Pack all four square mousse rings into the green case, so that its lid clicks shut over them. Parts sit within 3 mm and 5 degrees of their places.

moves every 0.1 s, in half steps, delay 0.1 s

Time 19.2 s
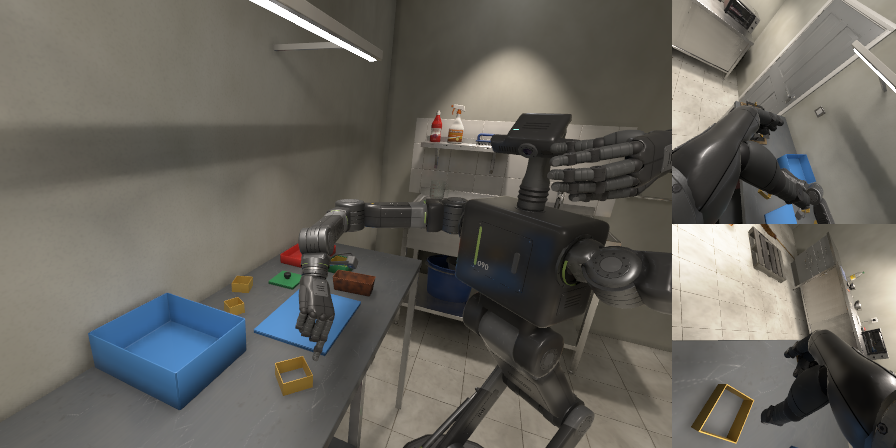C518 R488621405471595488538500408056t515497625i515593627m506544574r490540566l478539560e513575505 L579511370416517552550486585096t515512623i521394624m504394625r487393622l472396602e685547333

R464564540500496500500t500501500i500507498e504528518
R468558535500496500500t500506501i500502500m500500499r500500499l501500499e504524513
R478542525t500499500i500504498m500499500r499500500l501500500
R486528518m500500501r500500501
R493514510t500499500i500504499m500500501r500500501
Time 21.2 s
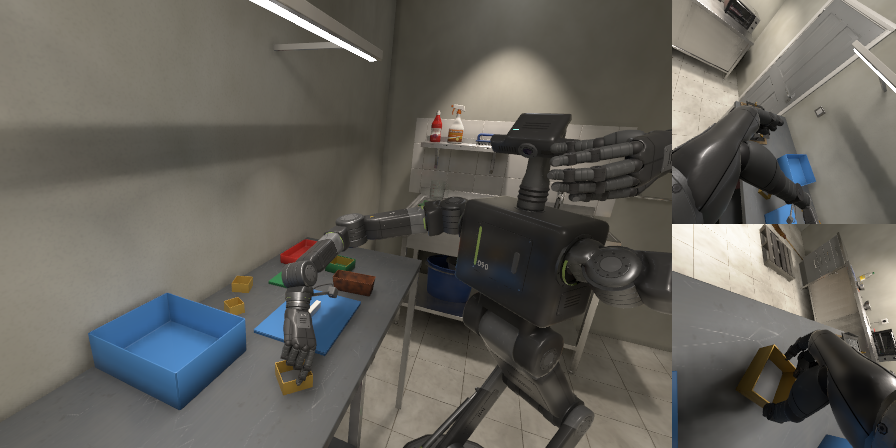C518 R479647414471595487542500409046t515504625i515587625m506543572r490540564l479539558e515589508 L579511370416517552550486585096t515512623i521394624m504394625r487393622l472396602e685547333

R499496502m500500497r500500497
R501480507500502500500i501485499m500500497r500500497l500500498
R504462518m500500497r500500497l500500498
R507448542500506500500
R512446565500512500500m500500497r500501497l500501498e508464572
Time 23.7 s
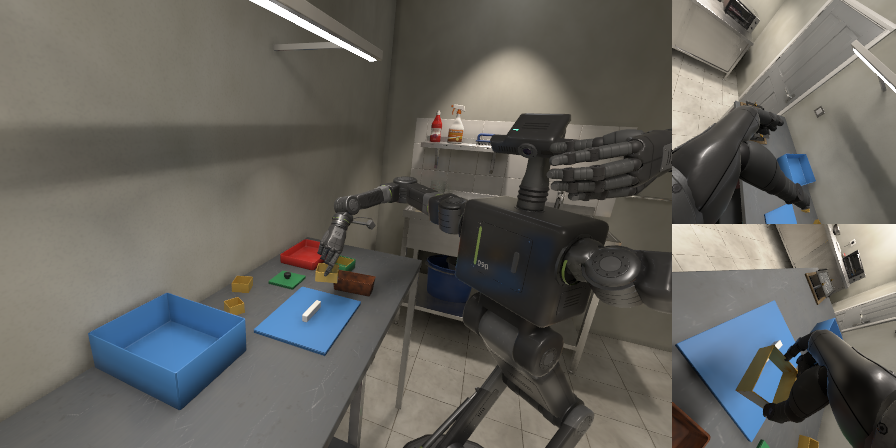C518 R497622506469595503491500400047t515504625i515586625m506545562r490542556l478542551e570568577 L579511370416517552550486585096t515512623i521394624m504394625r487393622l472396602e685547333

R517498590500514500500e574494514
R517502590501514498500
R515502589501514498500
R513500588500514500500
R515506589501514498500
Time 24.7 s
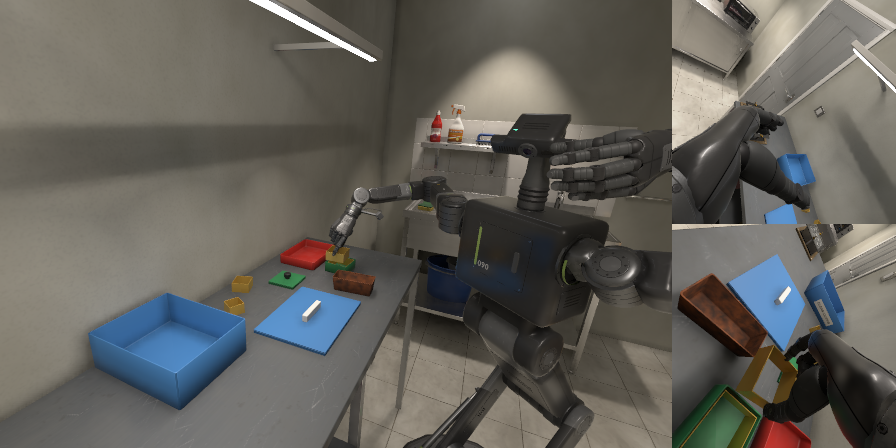C518 R506625554470595511466501406047t515504625i515586625m506545562r490542556l478542551e600566581 L579511370416517552550486585096t515512623i521394624m504394625r487393622l472396602e685547333

R514526577500514500500
R511528562501512498500
R507528542503508499500
R504522522502506501500
R502512510
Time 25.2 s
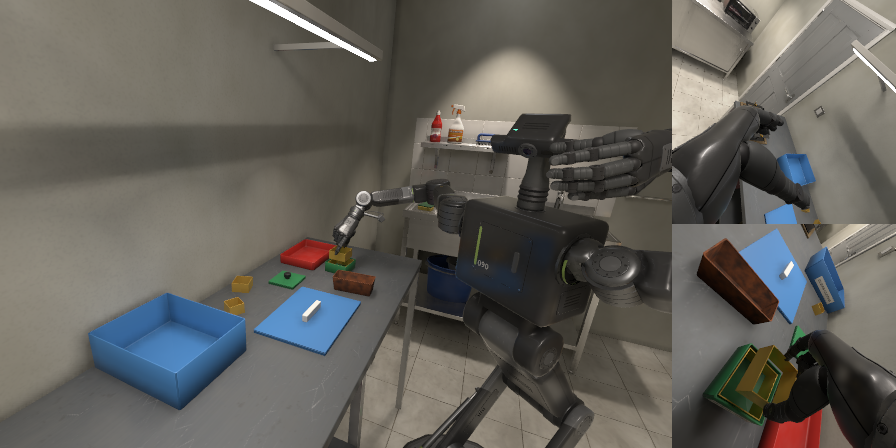C518 R510632573472595514456501410047t515504625i515586625m506545562r490542556l478542551e605569580 L579511370416517552550486585096t515512623i521394624m504394625r487393622l472396602e685547333

hold
hold
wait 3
R497496492
hold
hold
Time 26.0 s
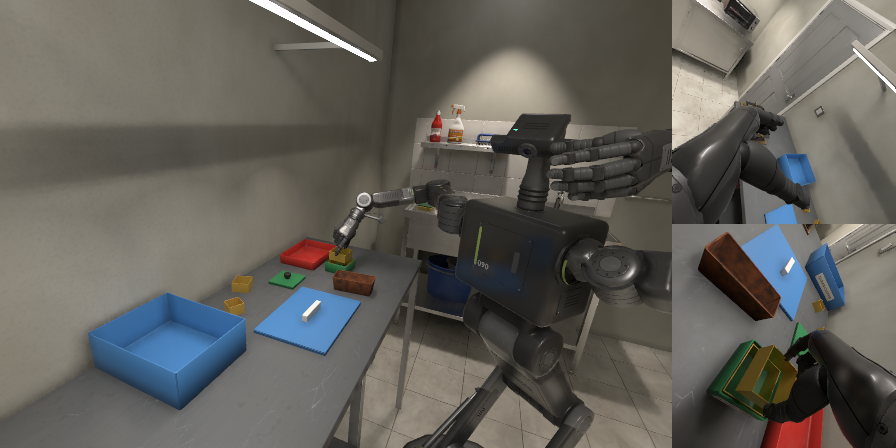C518 R510634573472595515455500411047t515504625i515586625m506545562r490542556l478542551e605569580 L579511370416517552550486585096t515512623i521394624m504394625r487393622l472396602e685547333

hold
R501508498
R503518499501502498500
R501524498
R499524497
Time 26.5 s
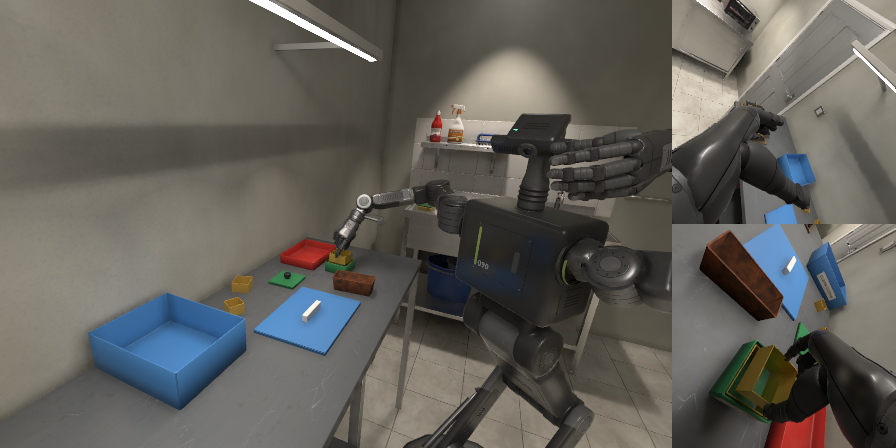C518 R510636573472595515454501411047t515504625i515586625m506545562r490542556l478542551e605570580 L579511370416517552550486585096t515512623i521394624m504394625r487393622l472396602e685547333

R499524497
R498522499t500512500i501489500r500501500
R498512499t500504500i500496500r500501500
R499504497t500499500i500501500r500499500
Rt500499500i500501500r500499500
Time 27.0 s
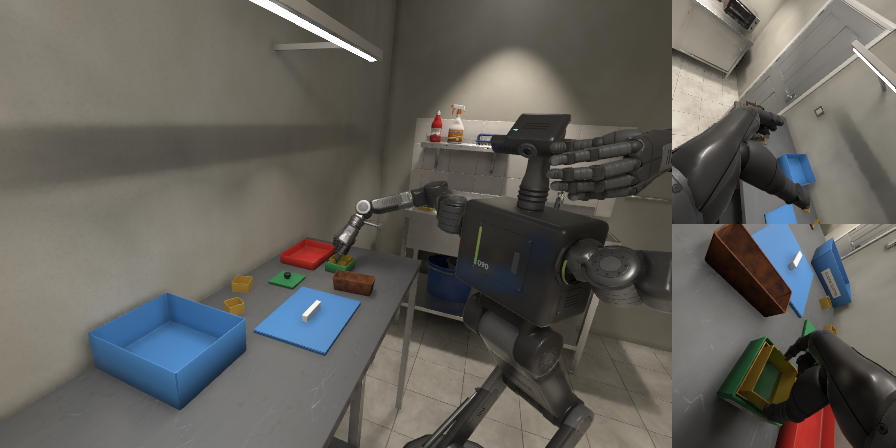C518 R510641573472595515454501411048t515503624i515587625m506545562r490543556l478542551e604571580 L579511370416517552550486585096t515512623i521394624m504394625r487393622l472396602e685547333

Rt500498500i500502500
Rt500498500i500503500m500500501
Rt500497500i500506500m500499505r500498503l500499501
Rt500499500m500499506r500499506l501498505
Rm500500506r500499505l500499504
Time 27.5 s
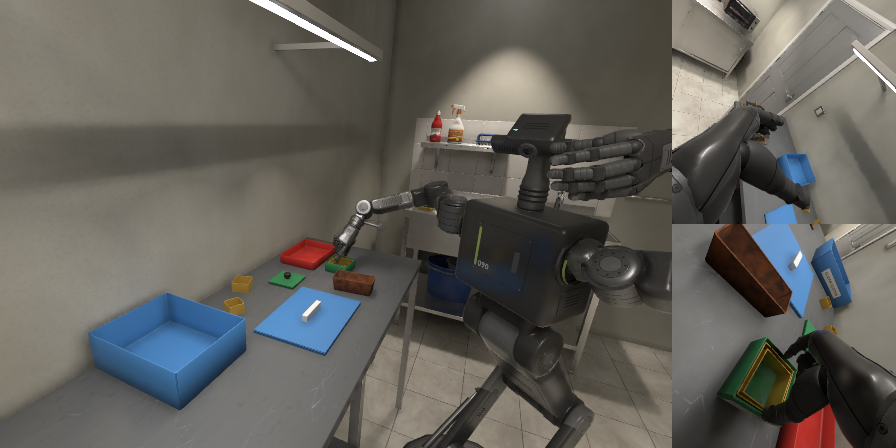C518 R510641573472595515454501411054t515499624i515593625m506544566r490540558l478541552e604571580 L579511370416517552550486585096t515512623i521394624m504394625r487393622l472396602e685547333

Rm500500506l501498504
Rm500499505r500500502l501498503
Rr500500502l501499503
R498496499m500500502r500500502
R498494499m500500501r500500502
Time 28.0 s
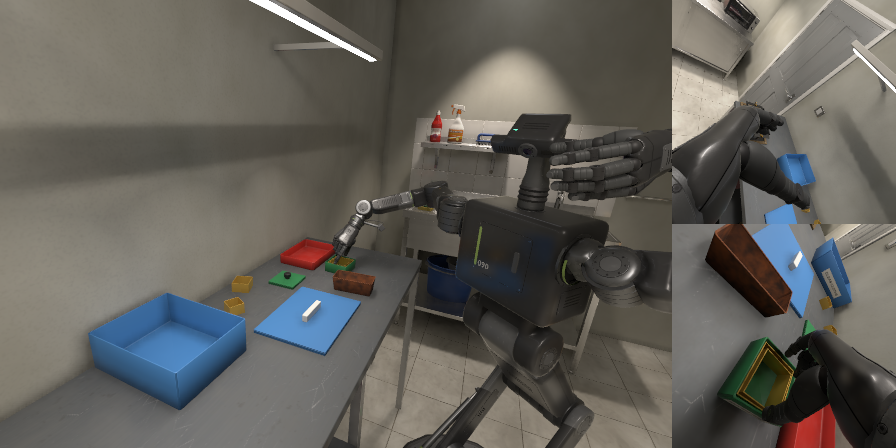C518 R510641573472595515454501411054t515500624i515594625m506543573r490540564l479538558e604571580 L579511370416517552550486585096t515512623i521394624m504394625r487393622l472396602e685547333

R499490497t500499500r500500502l500500501
R499484497
R499480497l500501501
R499484497
hold
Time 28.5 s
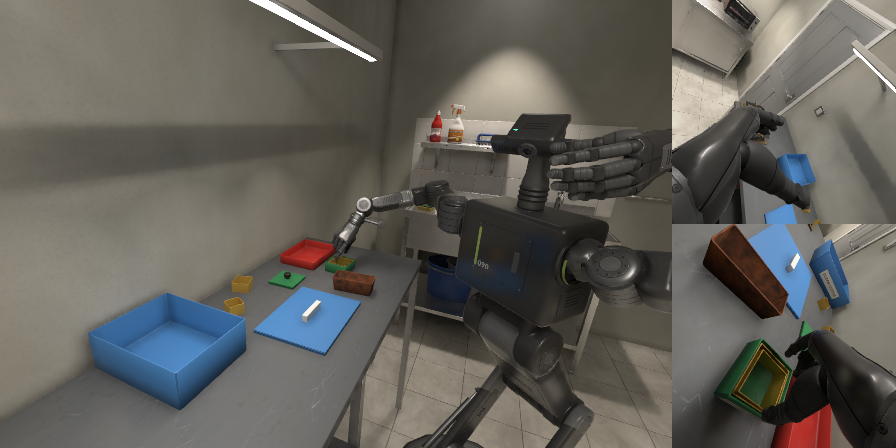C518 R510638573472595515454501411055t515499624i515594625m506544574r490540566l479539559e604571580 L579511370416517552550486585096t515512623i521394624m504394625r487393622l472396602e685547333

hold
hold
R498498499498492499500t500506500i500495500
R498496499498482499500t500511500i500489500
R498496499499474497500t500512500i500488500
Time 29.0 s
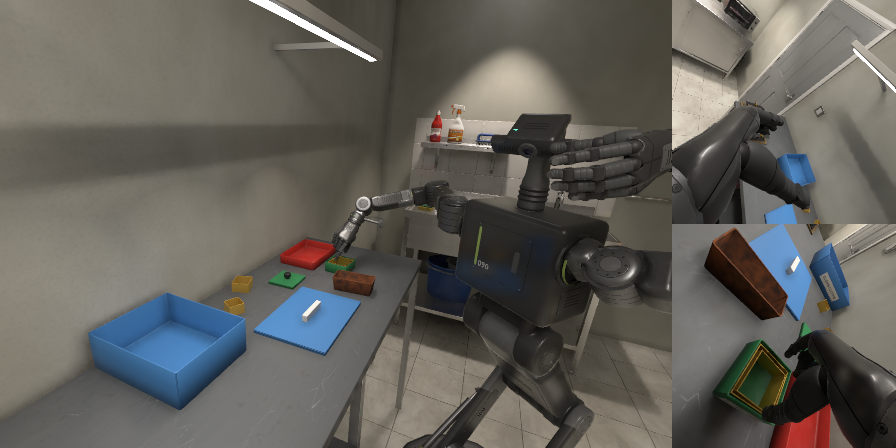C518 R510638573472595514457501410050t515502624i515591625m506544574r490540566l479539560e604571580 L579511370416517552550486585096t515512623i521394624m504394625r487393622l472396602e685547333

R498500499499468497500t500511500i500490500
R497504501499464497500t501504500i501496500
R497506501499462497500t500499500i500499500
R499506502499462497500t500498500i500499500
R500506500499464497500t500505499i500493499m500500499r500500499l500500499
